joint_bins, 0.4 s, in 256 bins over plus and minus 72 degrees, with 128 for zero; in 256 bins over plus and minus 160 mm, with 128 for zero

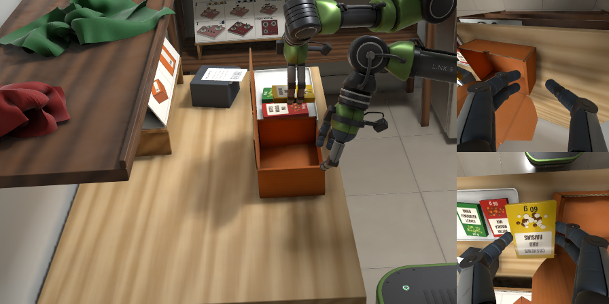R joints -25 2 100 -45 -110 -79, 458 -138 126, 8 -6 -99, -5 100 -7, 65, tips 0 -41 145, 12 41 147, -12 41 147. L joints -8 -20 122 -23 -85 -80, 409 179 134, 32 -34 -88, 12 94 -32, 40, tips 0 29 146, 12 -28 147, -12 -28 147. Torso joints 744. Base. Camera 525 1422 912, 6 -85 -52, -100 -2 -8

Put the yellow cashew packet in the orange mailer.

111 140 110 134 127 146 102 128 128 128 128 128 128 128 128 128 128 128 128 128 128 128 82 128 128 128 128 128 128 128 128 128 128 128 128 128
